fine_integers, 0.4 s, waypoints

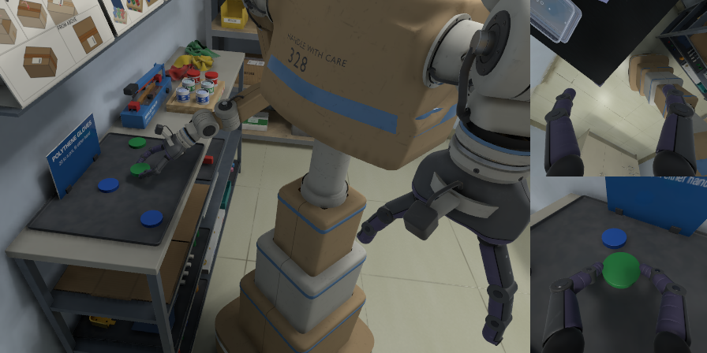R 340 -421 43, 80 -27 -54, -33 -94 0, 50, tips 0 -30 146, 0 37 146. L 348 398 418, 0 0 -100, 0 -100 0, 126, tips 0 75 146, 0 -74 147. Base. Camera 638 462 722, -53 -58 -62, -77 63 6
33970,-42057,4256,25906,-4400,14176,5027,0,-2973,14556,0,3714,14642,34836,39831,41824,31402,-1,-38,12610,0,7453,14603,0,-7405,14655,0,0,0

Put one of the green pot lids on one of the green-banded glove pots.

23042,-51474,6596,23368,-8655,12952,3661,0,-598,13793,0,123,13551,34810,39846,41828,31408,-4,-18,12610,0,7453,14603,0,-7405,14655,7,13,4
